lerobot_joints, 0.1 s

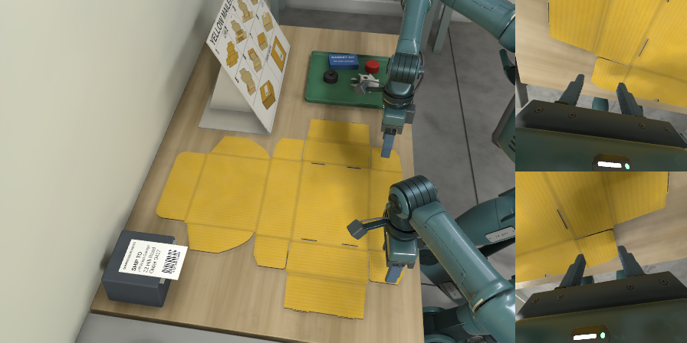R joints 105 37 -109 123 -84 71 87, 356 -99 46, 0 8 -100, -7 -99 -8, 60. L joints 83 70 -82 127 -88 89 62, 351 255 59, 0 -8 -100, 8 -99 8, 60. Torso joints 291. Base. Camera 504 871 909, 12 -69 -72, -99 -17 0
{"right_j1.pos": 105.1, "right_j2.pos": 37.1, "right_j3.pos": -109.0, "right_j4.pos": 122.8, "right_j5.pos": -84.5, "right_j6.pos": 71.1, "right_j7.pos": 86.9, "right_grip.pos": 54, "left_j1.pos": 83.2, "left_j2.pos": 70.0, "left_j3.pos": -82.3, "left_j4.pos": 127.5, "left_j5.pos": -88.2, "left_j6.pos": 88.5, "left_j7.pos": 62.0, "left_grip.pos": 54, "t1.pos": 290.7, "forward.pos": 0.0, "left.pos": 0.0, "turn_left.pos": 0.0}

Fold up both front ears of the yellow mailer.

{"right_j1.pos": 102.8, "right_j2.pos": 37.7, "right_j3.pos": -110.7, "right_j4.pos": 123.1, "right_j5.pos": -87.9, "right_j6.pos": 69.5, "right_j7.pos": 87.2, "right_grip.pos": 54, "left_j1.pos": 79.8, "left_j2.pos": 68.5, "left_j3.pos": -84.3, "left_j4.pos": 126.9, "left_j5.pos": -92.4, "left_j6.pos": 85.5, "left_j7.pos": 62.9, "left_grip.pos": 54, "t1.pos": 291.5, "forward.pos": 0.0, "left.pos": 0.0, "turn_left.pos": 0.0}
